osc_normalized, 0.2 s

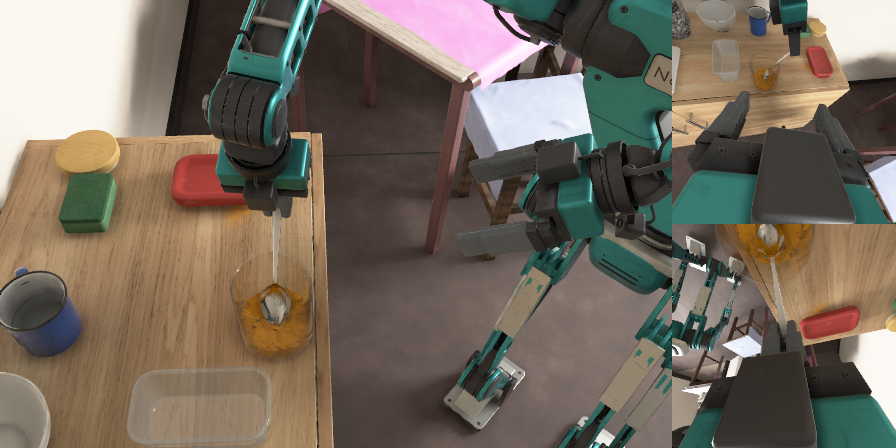R 448 -340 160, -24 -15 -96, 59 -80 -2, 12. L 356 -123 250, 40 -75 -53, -88 -47 0, 93. Camera 785 71 777, -46 -43 -78, -68 73 0

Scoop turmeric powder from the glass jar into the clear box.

[0.031, 0.023, -0.047, -0.009, 0.014, -0.001, 1.00, 0.000, 0.000, 0.000, 0.000, 0.000, 0.000, -0.99]
